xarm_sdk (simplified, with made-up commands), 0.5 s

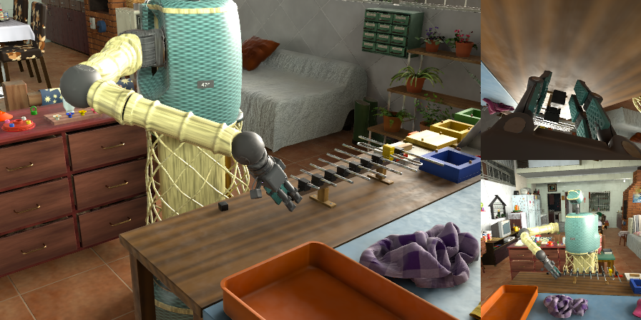R 752 108 59, -22 57 -79, -93 -37 0, 44. Base. Camera 2006 -383 706, -89 25 -37, 27 96 0
arm.set_servo_cartesian([752.5, 108.1, 58.6, -179.7, 37.8, -68.2])
arm.set_gripper_position(331)
base.move(0.0, 0.0, 0.0)

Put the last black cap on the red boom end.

arm.set_servo_cartesian([754.5, 99.8, 75.6, -179.3, 36.8, -67.7])
